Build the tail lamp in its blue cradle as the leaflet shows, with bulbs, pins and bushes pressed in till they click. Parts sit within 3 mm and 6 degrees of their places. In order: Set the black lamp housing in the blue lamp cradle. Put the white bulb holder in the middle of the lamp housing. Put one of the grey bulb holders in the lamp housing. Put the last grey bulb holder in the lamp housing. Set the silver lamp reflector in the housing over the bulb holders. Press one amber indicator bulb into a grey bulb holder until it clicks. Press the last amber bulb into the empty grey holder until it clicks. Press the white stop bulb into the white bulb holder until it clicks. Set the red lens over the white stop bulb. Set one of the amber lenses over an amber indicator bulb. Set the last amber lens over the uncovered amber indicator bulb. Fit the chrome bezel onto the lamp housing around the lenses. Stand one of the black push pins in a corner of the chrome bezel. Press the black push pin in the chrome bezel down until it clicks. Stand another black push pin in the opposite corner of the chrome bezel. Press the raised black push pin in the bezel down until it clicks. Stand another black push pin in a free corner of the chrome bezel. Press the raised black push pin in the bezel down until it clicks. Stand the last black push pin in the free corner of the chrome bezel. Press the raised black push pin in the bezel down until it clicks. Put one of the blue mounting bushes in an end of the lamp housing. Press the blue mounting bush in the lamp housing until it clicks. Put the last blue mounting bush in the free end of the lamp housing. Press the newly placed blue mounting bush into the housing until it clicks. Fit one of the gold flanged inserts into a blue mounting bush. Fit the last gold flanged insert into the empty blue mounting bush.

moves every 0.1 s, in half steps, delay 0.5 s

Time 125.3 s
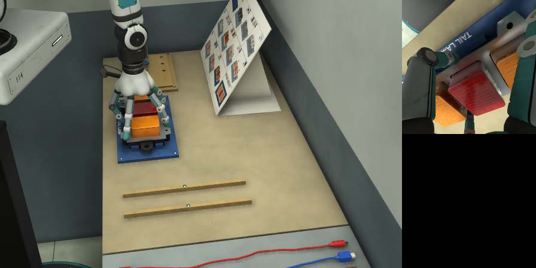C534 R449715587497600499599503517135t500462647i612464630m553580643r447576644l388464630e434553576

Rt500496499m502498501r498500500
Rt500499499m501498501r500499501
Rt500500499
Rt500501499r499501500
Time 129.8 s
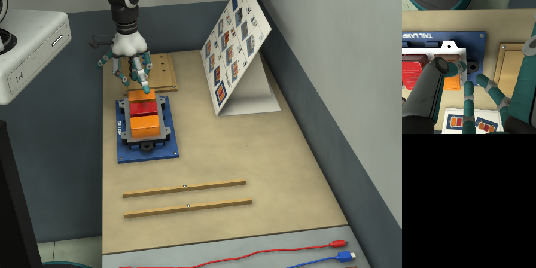C534 R444702621501600495569503573024t500479647i617462625m512516647r488516647l383462625e417548588

R491528554502474498500
R494526528502488498500
R497516510502496500500
hold
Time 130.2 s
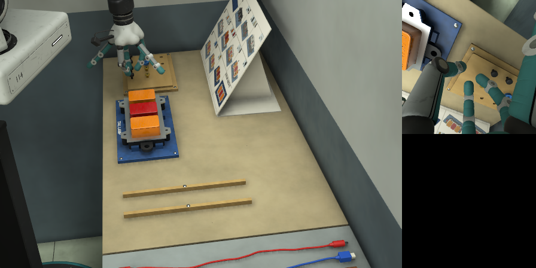C534 R440705644505600496520503598024t500479647i617462625m512516647r488516647l383462625e411557600

R500498498
hold
hold
hold
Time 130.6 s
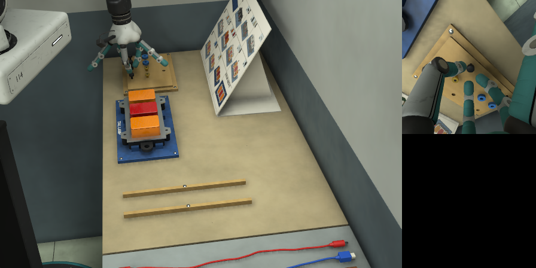C534 R438711655507600497503502600024t500480647i617462625m512516647r488516647l383462625e410564605

R500510498i496501504l504501504
R500520498
R500522498
R500516498
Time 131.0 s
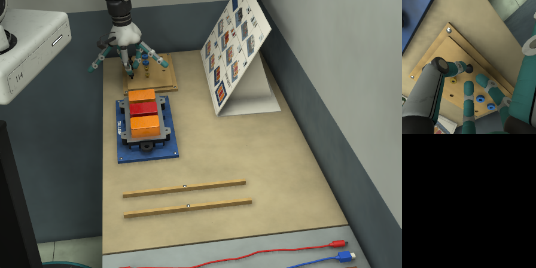C534 R438711655506600498503502600024t500480647i617462625m512516647r488516647l383462625e410564605

R500508498
hold
hold
Rt500502500m498498500r501499500
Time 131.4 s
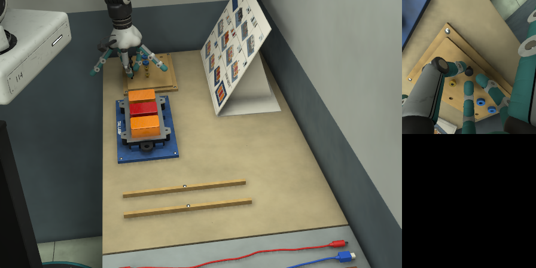C534 R438714655506600498503502600024t500480647i613464630m512516647r488516647l387464629e411565606

Rt500506500m497496500r503496500
Rr503496500
Rt500502499m499498499r501499499
Rt500503499i500499500m498497499r502498499l500499500
R500486498t500501500i502499498m499499500r501499500l498499498
R498474494t500502499i501500499m499499499r501499499l499500499
